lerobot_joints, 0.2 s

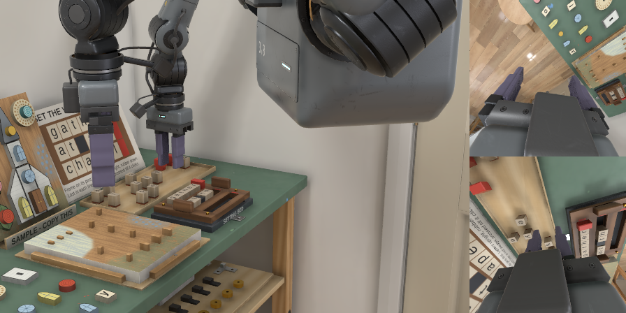R joints -2 114 -65 106 -21 9 -129, 167 -637 75, 0 1 -100, -72 70 0, 30. L joints 138 -7 -122 119 -35 26 -146, 318 -46 268, 0 0 -100, 0 -100 0, 94. Torso joints 592. Base. Camera 319 927 587, -18 -94 -31, -98 19 0
{"right_j1.pos": -2.0, "right_j2.pos": 114.3, "right_j3.pos": -65.4, "right_j4.pos": 106.4, "right_j5.pos": -20.5, "right_j6.pos": 9.3, "right_j7.pos": -128.8, "right_grip.pos": 32, "left_j1.pos": 137.9, "left_j2.pos": -6.6, "left_j3.pos": -122.2, "left_j4.pos": 119.1, "left_j5.pos": -35.4, "left_j6.pos": 25.8, "left_j7.pos": -145.6, "left_grip.pos": 100, "t1.pos": 592.1, "forward.pos": 0.0, "left.pos": 0.0, "turn_left.pos": 0.0}

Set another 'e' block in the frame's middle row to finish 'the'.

{"right_j1.pos": -3.6, "right_j2.pos": 110.4, "right_j3.pos": -59.6, "right_j4.pos": 97.0, "right_j5.pos": -25.7, "right_j6.pos": 13.9, "right_j7.pos": -129.5, "right_grip.pos": 32, "left_j1.pos": 137.9, "left_j2.pos": -6.6, "left_j3.pos": -122.3, "left_j4.pos": 119.1, "left_j5.pos": -35.4, "left_j6.pos": 25.8, "left_j7.pos": -145.6, "left_grip.pos": 100, "t1.pos": 592.1, "forward.pos": -0.1, "left.pos": 0.2, "turn_left.pos": 0.0}
